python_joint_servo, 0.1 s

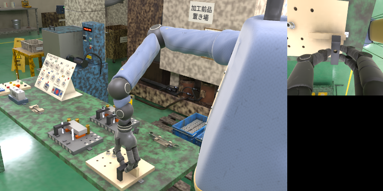R joints 88 34 -114 126 -70 -13 18, 525 -118 73, -4 1 -100, -95 31 4, 20, tips 0 -21 176, 15 21 178, -15 21 178. Torso joints 844. Base. Camera 49 773 825, 38 -84 -38, -90 -43 4
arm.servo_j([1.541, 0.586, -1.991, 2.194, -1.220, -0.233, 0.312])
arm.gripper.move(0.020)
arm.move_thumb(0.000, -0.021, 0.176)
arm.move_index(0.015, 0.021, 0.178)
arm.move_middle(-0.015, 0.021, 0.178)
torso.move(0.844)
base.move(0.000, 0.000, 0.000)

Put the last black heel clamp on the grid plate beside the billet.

arm.servo_j([1.581, 0.610, -1.986, 2.137, -1.214, -0.171, 0.235])
arm.gripper.move(0.005)
arm.move_thumb(0.000, -0.003, 0.169)
arm.move_index(0.015, 0.007, 0.173)
arm.move_middle(-0.015, 0.006, 0.172)
torso.move(0.842)
